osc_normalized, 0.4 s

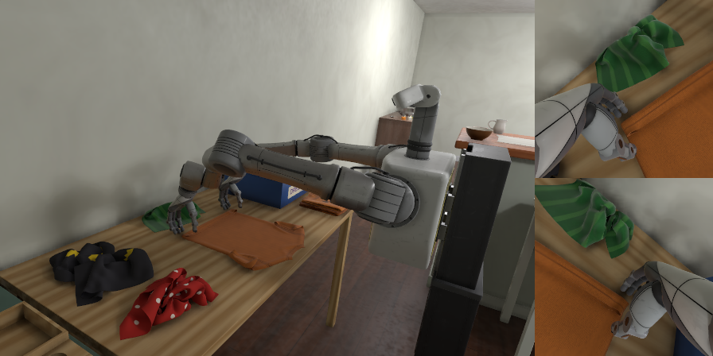R 778 -132 815, -32 0 -95, 95 0 -32, 61, tips 12 12 134, 24 89 135, 6 90 135, -12 90 132. L 775 155 815, -32 0 -95, -95 -1 32, 61, tips 12 -12 134, 25 -89 135, 6 -89 135, -11 -90 132. Base. Camera -65 1065 1426, 47 -83 -31, -86 -51 7

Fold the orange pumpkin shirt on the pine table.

[-0.001, -0.001, 0.057, 0.000, -0.243, 0.001, -0.18, 0.000, 0.000, 0.000, 0.000, 0.000, 0.000, 0.000, 0.000, 0.000, 0.000, 0.000, 0.000, -0.005, -0.008, 0.061, 0.002, -0.247, -0.001, -0.18, 0.000, 0.000, 0.000, 0.000, 0.000, 0.000, 0.000, 0.000, 0.000, 0.000, 0.000, 0.000, 0.000, 0.000, 0.000]
